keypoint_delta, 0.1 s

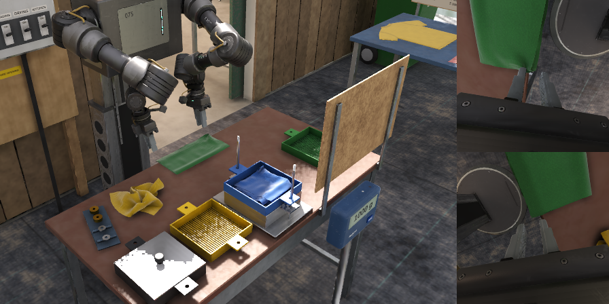R -282 988 1529, 21 98 -1, 58 -13 -80, 24. L -102 987 1707, 14 98 -14, -64 20 75, 24. Base. Camera 1049, 0 55 83, 100 -1 0

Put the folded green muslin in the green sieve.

R496498491503497514498502510 L500492487501501505496502501 B500500500
